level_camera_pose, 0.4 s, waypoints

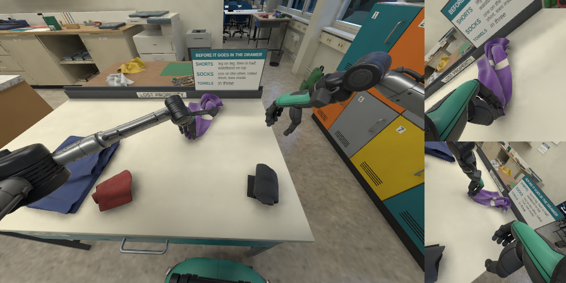R 205 302 343, 1 100 0, -59 1 81, 44, tips 15 17 124, 21 76 126, 4 76 126, -13 77 122, -27 79 109. L -93 422 441, 0 100 0, 7 0 -100, 2, tips 16 -36 125, 22 -54 127, 5 -53 126, -12 -48 122, -28 -49 109. Base. Head 6 36. Camera 1231, -1 73 68, 100 2 0
R551575336501600500441501581044t500500500i500500500m500500500r500500500l500500500 L477605360500600500507500400002t500500500i500500500m500500500r500500500l500500500 B500500500 E500500

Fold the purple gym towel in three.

R551576336501600500442501582044 L476600358500600499506499400000t505460478i497524488m500513493 E499500
